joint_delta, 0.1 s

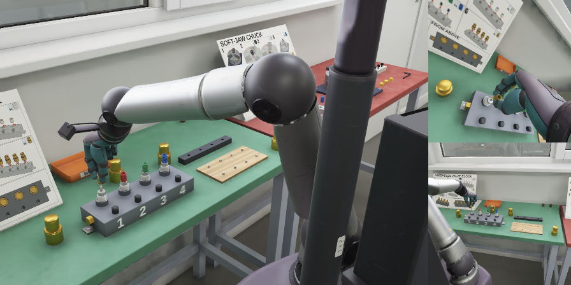R joints -90 26 -62 98 6 35 29, 487 304 119, 3 1 -100, 100 8 3, 8, tips 14 34 124, 23 55 125, 6 58 125, -10 41 60, -21 40 54. Torso joints 468. Base. Camera -397 541 644, 77 -47 -44, -51 -86 2

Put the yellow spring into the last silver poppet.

R501504502501502497501492t500504499i500499499m500497499r500500500l500500500 B500500500
